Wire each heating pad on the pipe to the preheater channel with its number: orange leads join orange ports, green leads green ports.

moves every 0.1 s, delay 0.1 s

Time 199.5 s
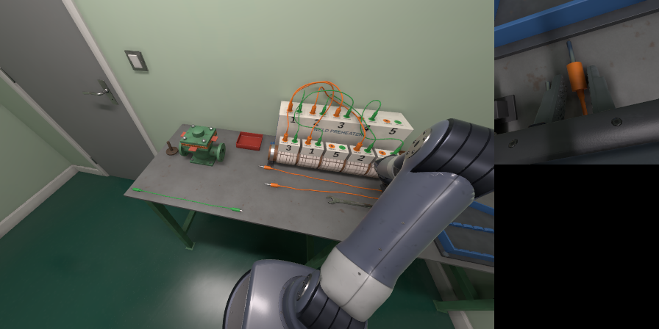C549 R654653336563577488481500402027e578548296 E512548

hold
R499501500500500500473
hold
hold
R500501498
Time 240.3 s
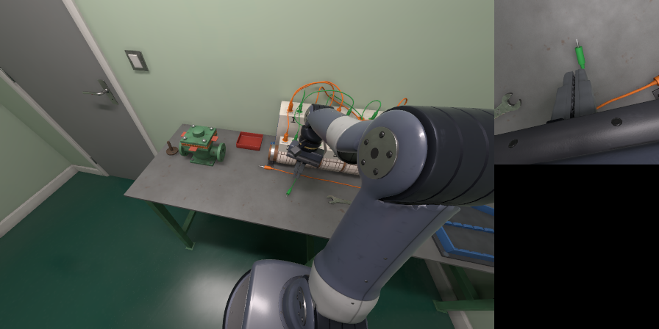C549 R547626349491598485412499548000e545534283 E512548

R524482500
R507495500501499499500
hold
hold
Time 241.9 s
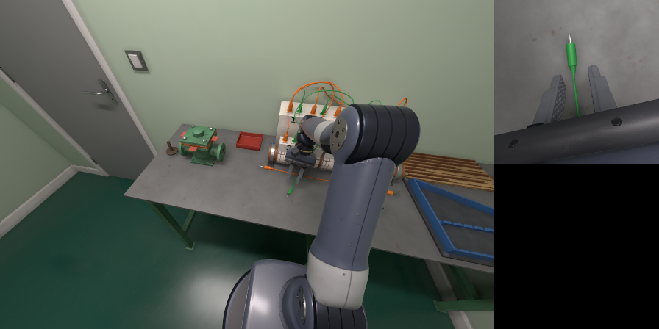C549 R546644355483591461408500540029e548545306 E512548

hold
hold
R499504492500501501497
R498509485
R498514483
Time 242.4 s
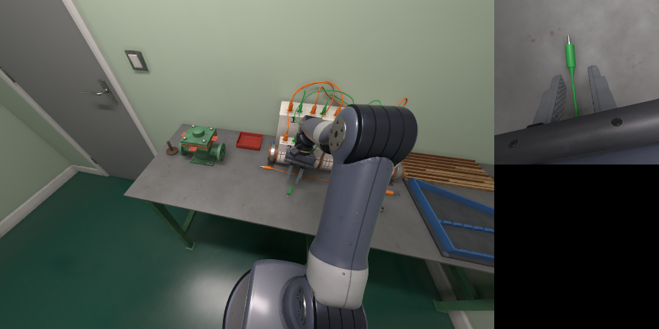C549 R545645354483590461408500540027e548546306 E512548

R498516485
R498515490
R499512495
R500506498
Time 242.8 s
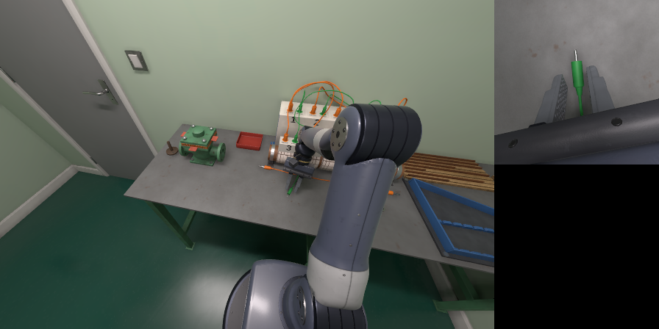C549 R544652348482590461409500540026e548545305 E512548

hold
R501501499501500500474
hold
hold
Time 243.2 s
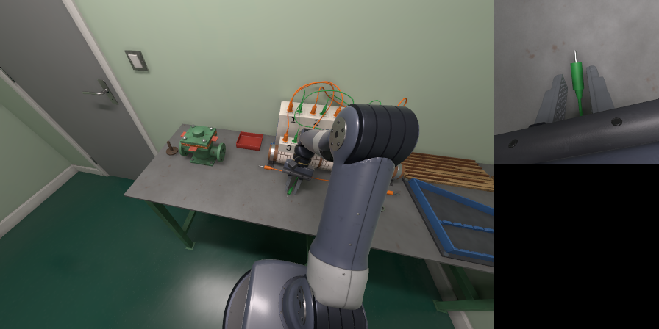C549 R545653348483591461408500540023e548545306 E512548

hold
R499501500500500500500
hold
hold
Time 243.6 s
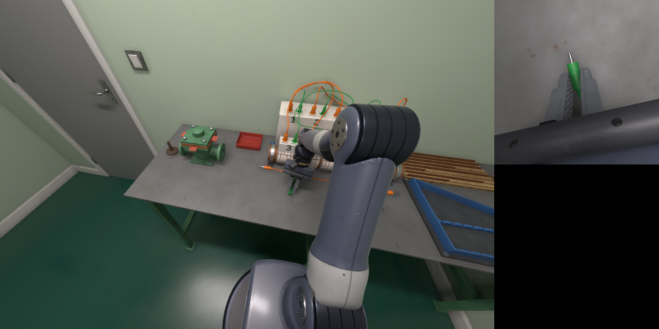C549 R545653348483591462409500540012e548545306 E512548

hold
R499492499
R500483499
R504471499502500499500
R510463499503500499500
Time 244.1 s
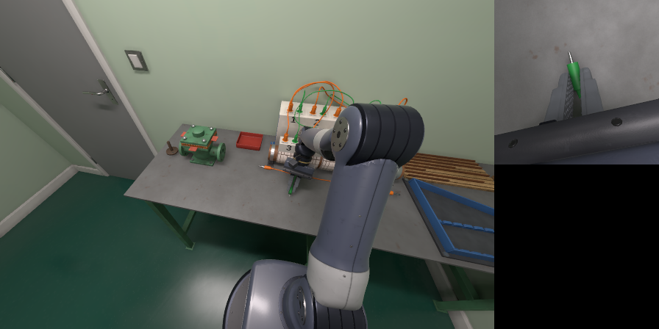C549 R544650348483591462409500540012e548544304 E512548

R519457499507499497500
R529457499511498495500
R539461499514498494500
R544468499516498493500
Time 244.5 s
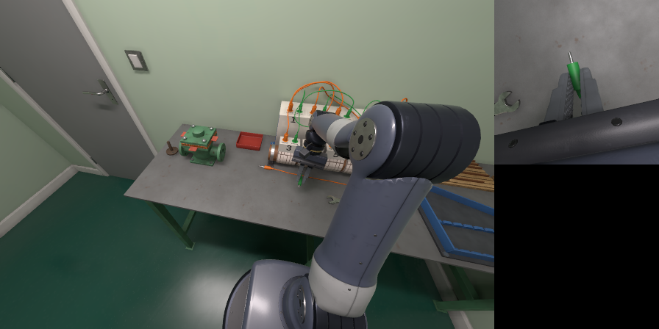C549 R552632348487595472408500539012e548537290 E512548

R545470499517498493500
R546470499518498492500
R546470500518497492500
R547469501518497493500
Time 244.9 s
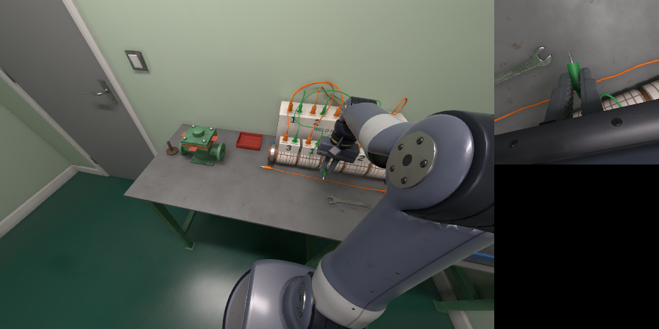C549 R572619348498600496407499536012e549531274 E512548

R546470504518498493500
R545470507518498493500
R546470510518498494500
R546470513518498494500
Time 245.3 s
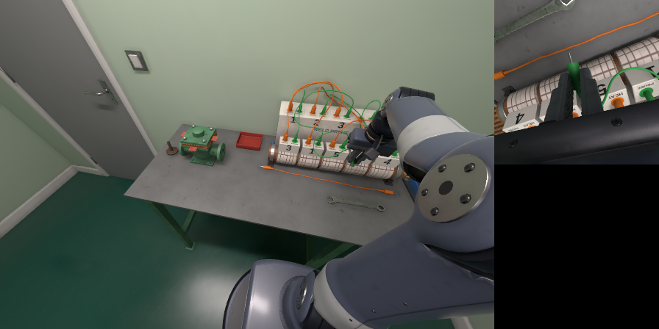C549 R592605350507597523405499532012e547530264 E512548

R545471517518498494500
R545471521519498494500
R544472526519498494500
R544472530518498494500
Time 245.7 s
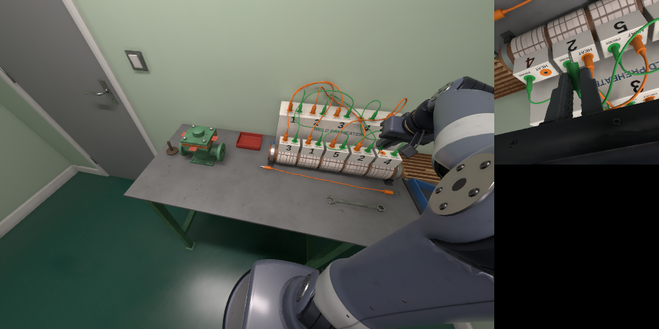C549 R612592357514586549404499529012e550530264 E512548

R541475534517498495500
R539477537517498495500
R537478540516498495500
R536478541516498496500
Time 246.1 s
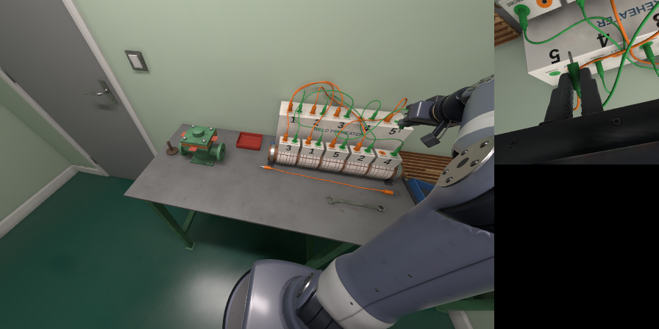C549 R630581372518569570403500525012e560532271 E512548

R535479542516498496500
R534482540515498497500
R530498535514498497500
R523516527512499498500
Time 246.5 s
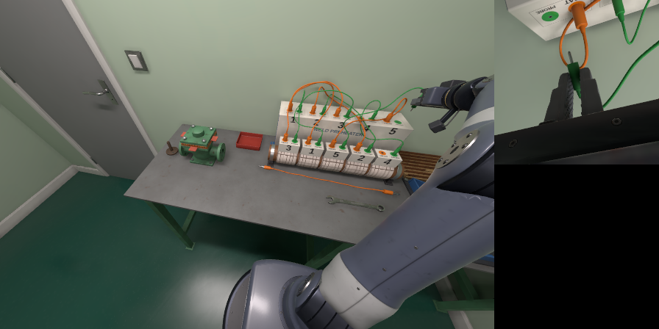C549 R646573389519551584402500522012e573539282 E512548

R512529514507499499500
R502534503
R498528499
R498519499
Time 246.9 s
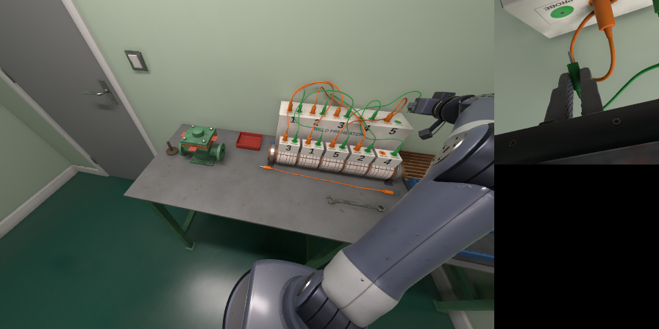C549 R653583396519541589402500521012e580545288 E512548

R499510499
R499503499
hold
hold
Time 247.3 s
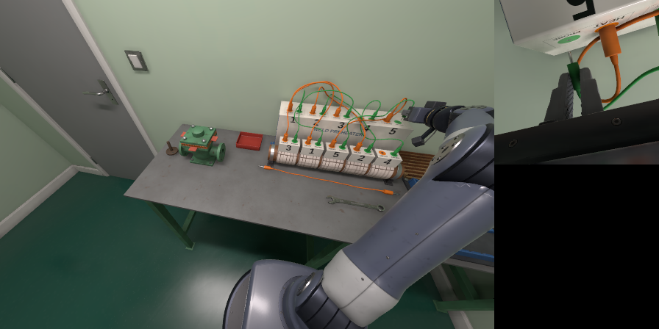C549 R653589396518541589402500520012e580545288 E512548

R499499499
hold
R499499499
R498499500
hold
